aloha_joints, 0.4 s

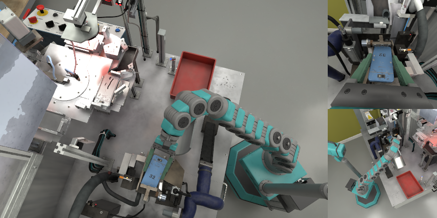R joints -37 19 -4 -3 67 35 133, 307 655 304, -52 70 -50, 80 60 0, 61. Torso joints 195. Camera 255 642 1215, 27 -15 -95, -48 -87 0
[-0.640, 0.335, -0.064, -0.051, 1.168, 0.602, 2.315, 0.76, 0.195]

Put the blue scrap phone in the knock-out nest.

[-0.778, 0.338, 0.010, -0.052, 1.104, 0.620, 2.289, 0.64, 0.195]
